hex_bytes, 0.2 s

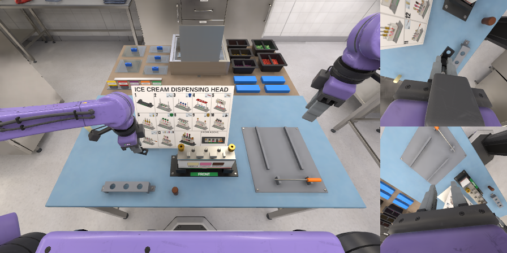R 347 348 297, 0 100 0, -56 0 -83, 36. L -192 516 271, -1 100 0, 20 0 -98, 15. Base. Head 0 55. Camera 694, 0 82 57, 100 0 0

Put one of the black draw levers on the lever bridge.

8008008008008008009E092C8657927EE80460BFFF800800800800800
